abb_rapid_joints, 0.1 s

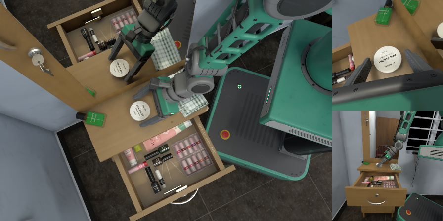R joints -20 36 25 111 -11 -32 -16, 516 230 696, 55 38 -74, 56 -83 0, 86. Torso joints 492. Camera 373 386 1550, 7 -21 -98, -94 -33 0
MoveAbsJ [-20.4,36.4,24.7,110.6,-11.0,-32.5,-16.0], vmax, fine, tool0;
g_MoveTo 86.0;
Set_torso [491.9];

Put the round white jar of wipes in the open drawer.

MoveAbsJ [-20.4,36.3,24.6,110.6,-10.9,-32.1,-15.9], vmax, fine, tool0;
